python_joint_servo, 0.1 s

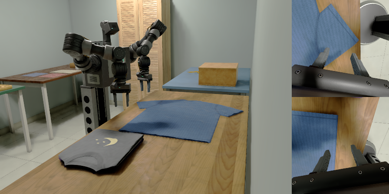R joints 130 52 -134 117 -70 16 -147, 452 -393 125, 0 0 -100, -89 -45 0, 57. L joints 128 -3 -119 128 -44 13 -68, 351 36 107, 0 0 -100, -97 24 0, 59. Torso joints 622. Base. Camera 1278 -1471 527, -50 82 -26, 86 51 -4
right.servo_j([2.274, 0.901, -2.331, 2.049, -1.225, 0.288, -2.570])
right.gripper.move(0.057)
left.servo_j([2.233, -0.047, -2.085, 2.241, -0.764, 0.226, -1.179])
left.gripper.move(0.059)
torso.move(0.622)
base.move(0.000, 0.000, 0.000)

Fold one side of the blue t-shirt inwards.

right.servo_j([2.214, 0.911, -2.351, 1.928, -1.209, 0.268, -2.568])
right.gripper.move(0.052)
left.servo_j([2.201, -0.076, -2.081, 2.265, -0.769, 0.174, -0.990])
left.gripper.move(0.055)
